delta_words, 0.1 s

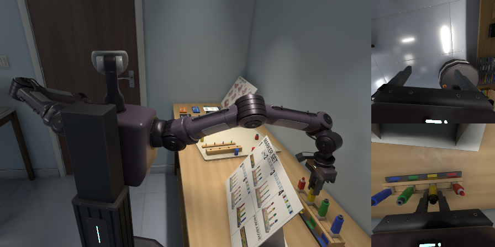R 513 589 707, 0 100 0, -7 0 100, 23. L -570 703 1213, 0 100 0, 99 0 -17, 110. Base. Camera 706, 1 41 91, 100 -2 0

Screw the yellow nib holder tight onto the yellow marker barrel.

R right 1 down 1 cw 27 open 11 L right 0 B500500500
